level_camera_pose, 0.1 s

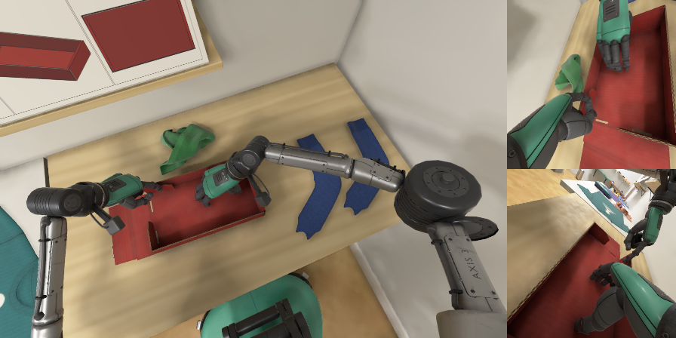R -90 660 184, -1 100 1, -94 -1 -34, 81, tips 16 -3 124, 21 92 125, 4 95 125, -13 95 122, -28 95 107. L -303 617 150, -10 98 -19, -46 -21 -86, 0, tips 33 -78 95, 29 -111 121, 5 -40 64, -10 -37 59, -22 -37 55. Base. Camera 676, 0 93 38, 100 0 0
R477665296499600501406499466081t500500500i500500500m500500500r500500500l500500500 L424654288490598481454479414000t500500500i500500500m500500500r500500500l500500500 B500500500

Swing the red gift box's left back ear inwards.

R479670296501600500406501465078t499503500i500502500m500498501r500501500l500501500 L422651284489598482449479417000i499501500
